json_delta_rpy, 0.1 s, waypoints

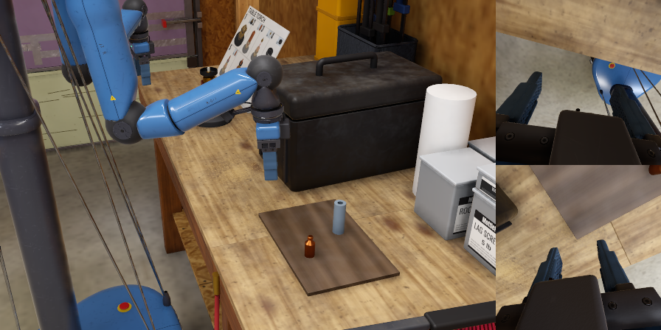R 401 -366 135, 6 -2 -100, -41 -91 -1, 49. L 280 422 122, 1 1 -100, 0 -100 -1, 94. Base. Camera -49 -1381 728, 32 82 -47, 93 -37 -1

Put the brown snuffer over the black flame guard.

{"right": {"position": {"x": 5.6, "y": -74.6, "z": -13.1}, "rotation": {"roll": 1.0, "pitch": 3.0, "yaw": -8.7}, "grip": 0.53}, "left": {"position": {"x": 0.3, "y": -0.6, "z": -0.5}}, "base": {"forward": 0.0, "left": 0.4, "turn_left": 0.0}}
